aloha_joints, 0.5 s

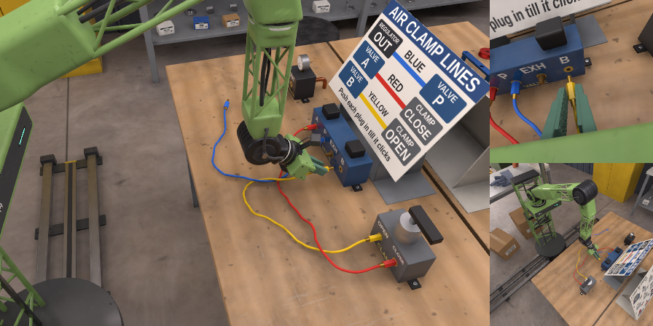R joints -9 63 121 2 -54 0, 891 117 53, 77 9 -63, 11 -99 1, 14. Torso joints 816. Base. Camera 567 -602 886, 10 68 -73, 99 -15 0
[-0.149, 1.098, 2.106, 0.036, -0.947, -0.004, 0.14, 0.816, 0.000, 0.000, 0.000]

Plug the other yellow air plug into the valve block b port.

[-0.147, 1.118, 2.059, 0.035, -0.920, -0.006, 0.00, 0.816, 0.000, 0.000, 0.000]
